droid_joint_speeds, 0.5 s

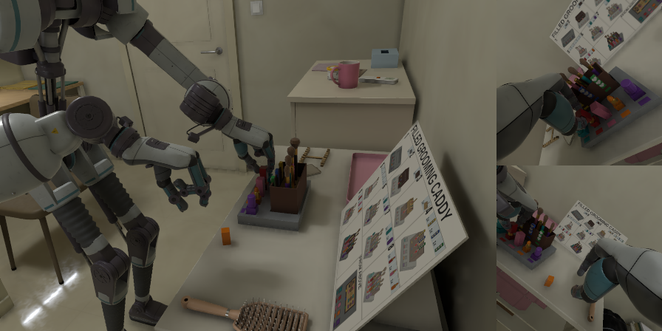R joints 11 53 -15 136 20 -62 38, 531 -253 153, 22 4 -97, 96 17 22, 13, tips 22 34 154, 23 82 154, 9 54 93. L joints 51 26 -64 117 -7 -100 57, 603 35 99, 15 29 -95, -99 -1 -16, 5, tips 22 -40 153, 24 -76 155, 9 -56 79. Torso joints 518. Base. Camera 864 -794 528, -31 84 -44, 95 31 -7

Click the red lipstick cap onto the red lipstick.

[0.00, 0.00, 0.00, 0.00, 0.00, 0.00, 0.00, 0.89, 0.000, 0.000, 0.000, 0.000, 0.000, 0.000, 0.000, 0.000, 0.000, -0.03, 0.00, -0.01, -0.04, -0.03, 0.05, 0.02, 1.00, -0.001, -0.013, -0.006, 0.001, 0.012, -0.005, 0.000, 0.000, 0.000, 0.000, 0.000, 0.000, 0.000]
